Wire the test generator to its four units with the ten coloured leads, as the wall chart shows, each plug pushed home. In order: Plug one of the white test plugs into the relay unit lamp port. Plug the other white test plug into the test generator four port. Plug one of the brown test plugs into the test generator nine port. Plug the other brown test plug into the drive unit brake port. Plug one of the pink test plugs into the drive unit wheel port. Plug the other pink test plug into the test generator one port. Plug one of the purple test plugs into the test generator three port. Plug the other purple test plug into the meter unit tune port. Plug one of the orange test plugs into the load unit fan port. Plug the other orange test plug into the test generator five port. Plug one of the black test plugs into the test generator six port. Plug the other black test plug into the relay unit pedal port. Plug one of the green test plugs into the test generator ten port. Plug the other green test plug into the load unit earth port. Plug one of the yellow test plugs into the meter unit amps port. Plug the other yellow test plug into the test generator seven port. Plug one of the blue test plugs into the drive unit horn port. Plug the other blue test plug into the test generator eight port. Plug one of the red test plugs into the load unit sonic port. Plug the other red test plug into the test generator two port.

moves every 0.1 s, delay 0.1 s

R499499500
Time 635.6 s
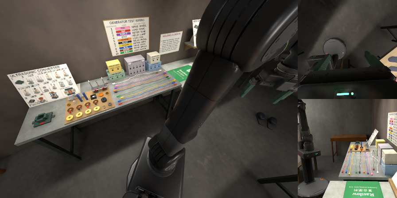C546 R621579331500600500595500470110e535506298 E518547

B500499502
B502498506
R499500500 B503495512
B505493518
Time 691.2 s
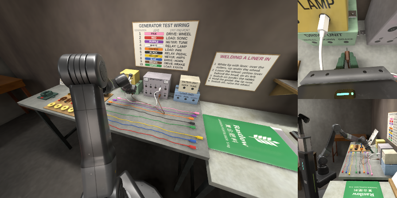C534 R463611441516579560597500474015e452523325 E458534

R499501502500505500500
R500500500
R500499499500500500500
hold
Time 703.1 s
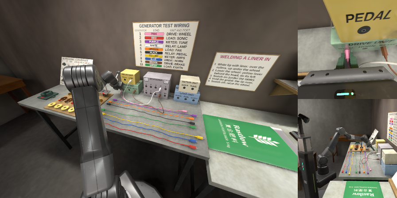C534 R436612458518580558595500470015e439534339 E458534

hold
R501499502
R500499498
R500499498
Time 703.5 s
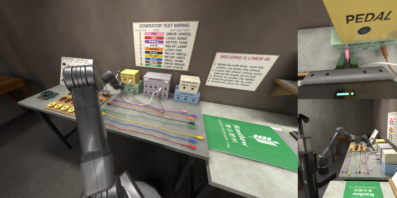C534 R436612457518579559596500471015e439534338 E458534

hold
hold
R500499498500500500511
hold
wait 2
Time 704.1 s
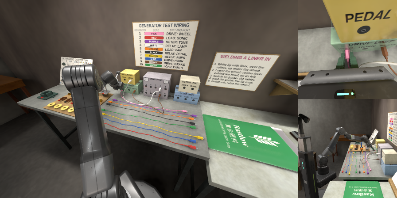C534 R436612457518579559596500471026e439534337 E458534

R500499499
hold
R499495496
R497487490
R496480486
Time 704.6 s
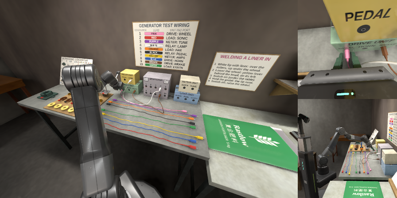C534 R436611456518579559596500471026e439532335 E458534

R496478486
R495474485
R494466483
R495459480500501500500
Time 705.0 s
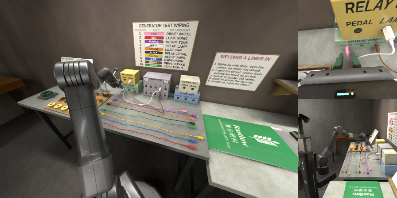C534 R434600450518579559596500471026e440527328 E458534

R497456478
R504464478500503500500
R516478478500507500500
R530492478500511500500
